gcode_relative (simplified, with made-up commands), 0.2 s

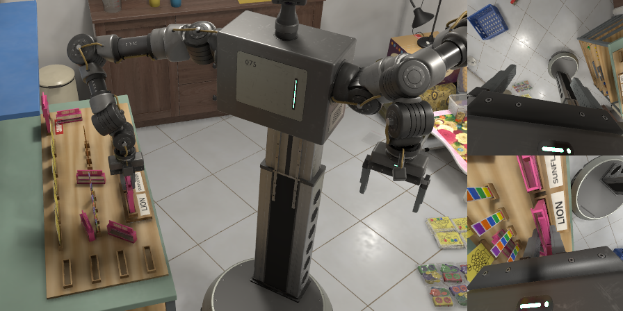R 287 -429 124, 1 -1 -100, -71 71 -1, 20. L 409 433 572, 0 0 -100, 0 -100 0, 110. Base. Camera 1414 578 1439, -69 -37 -62, -49 87 2

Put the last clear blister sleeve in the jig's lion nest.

T1 G91 G1 X-0.1 Y0.3 Z-8.3 A0.0 B0.0 C0.0 S0.0
